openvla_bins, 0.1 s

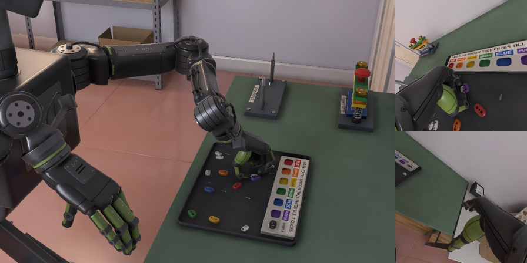R -154 155 861, 0 86 51, 94 17 -28, 96, tips 15 -12 123, 21 106 124, 4 106 125, -13 107 122, -28 104 102. L 138 110 1340, 2 85 53, -92 22 -31, 9, tips 18 -29 106, 18 -64 108, 6 -43 73, -10 -41 64, -22 -39 57. Base. Camera 789, 0 -86 -52

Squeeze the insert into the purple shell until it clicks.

128 128 128 128 128 128 255 128 128 128 128 128 128 128 128 128 128 128 128 128 128 128 128 127 128 128 128 128 25 128 128 128 128 128 128 128 128 128 128 128 128 128 128 129 128 128 128
